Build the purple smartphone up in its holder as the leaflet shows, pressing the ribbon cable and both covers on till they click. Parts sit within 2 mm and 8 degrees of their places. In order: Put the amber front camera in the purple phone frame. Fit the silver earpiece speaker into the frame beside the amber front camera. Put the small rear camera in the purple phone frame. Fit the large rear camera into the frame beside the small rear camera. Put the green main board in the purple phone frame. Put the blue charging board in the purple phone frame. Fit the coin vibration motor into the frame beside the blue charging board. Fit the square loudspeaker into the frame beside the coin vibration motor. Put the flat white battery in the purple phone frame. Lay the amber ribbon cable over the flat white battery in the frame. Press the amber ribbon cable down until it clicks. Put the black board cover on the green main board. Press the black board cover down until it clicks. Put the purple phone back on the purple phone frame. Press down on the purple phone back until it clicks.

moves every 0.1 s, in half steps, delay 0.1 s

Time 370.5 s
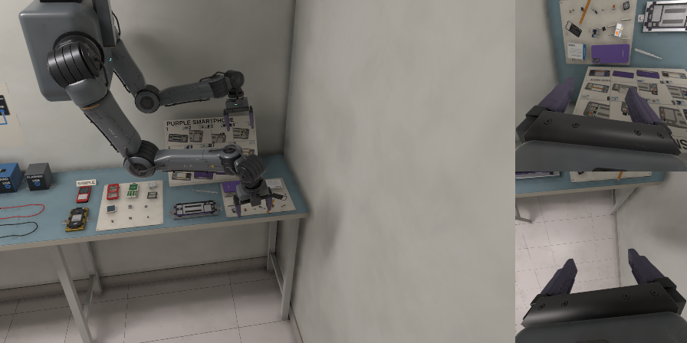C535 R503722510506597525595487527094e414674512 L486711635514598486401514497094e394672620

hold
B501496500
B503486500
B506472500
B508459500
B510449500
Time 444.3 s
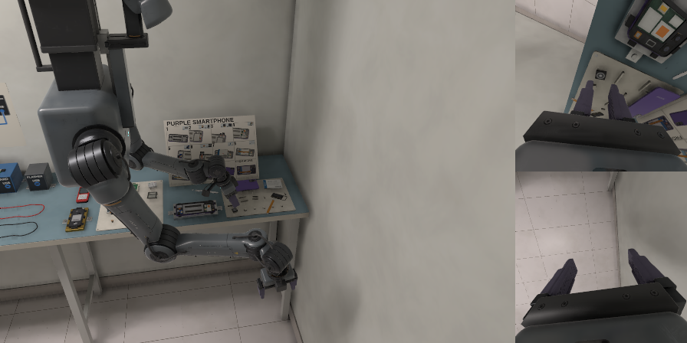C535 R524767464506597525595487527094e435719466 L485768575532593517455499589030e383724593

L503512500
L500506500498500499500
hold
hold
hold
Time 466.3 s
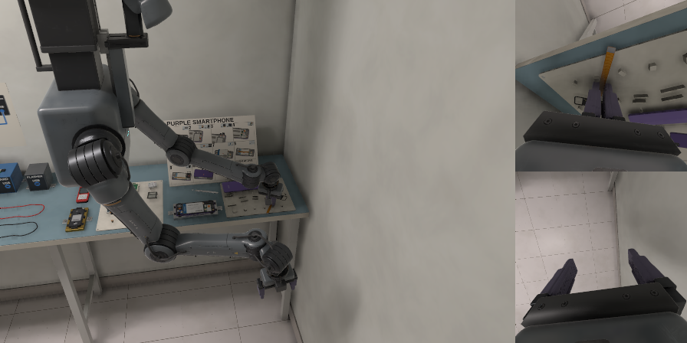C535 R524767464506597525595487527094e435719466 L523777590509594532405500530009e432706576

L499474502
L494460501500502500500
L485452496500506500500
L466464492499514502500
L445482486498522503500
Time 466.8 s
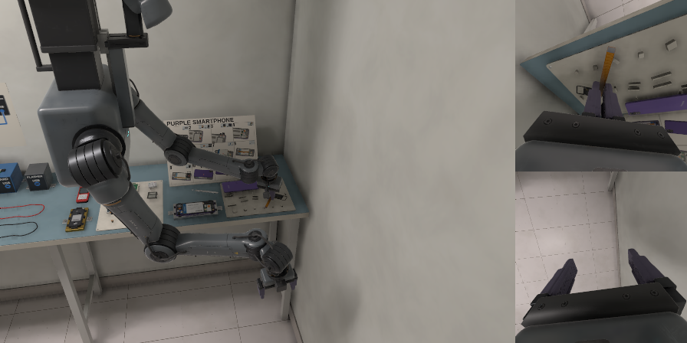C535 R524767464506597525595487527094e435719466 L519767589511595531406500535009e426709582

L420496482496530502500
L403502476496536502500
L391504475498542503500
L389502474498544503500
L389502474497544500500
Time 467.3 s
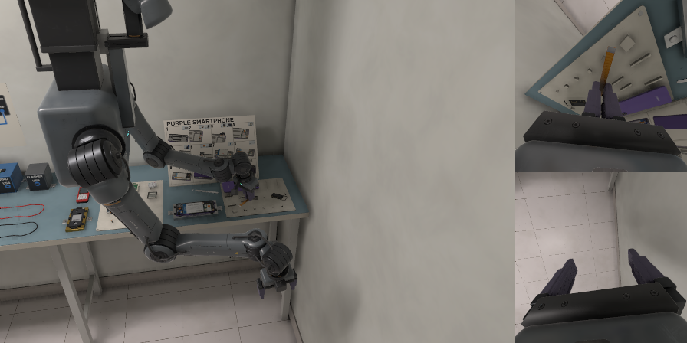C535 R524767464505597525595487527094e435719466 L493766583519596522425500566009e398721594

L389502474498544499500
L387502474500546500500
L389500474501544498500
L394500475502542497500
L398502475502540497500
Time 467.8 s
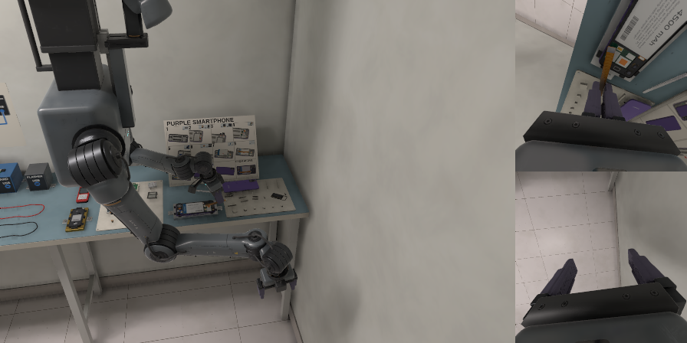C535 R524767464505597525595487527094e435719466 L462766576528595512459500591009e364721600

L413504479502534497500
L432508484502526497500
L459520491501518498500
L479528494500510500500
L492524494
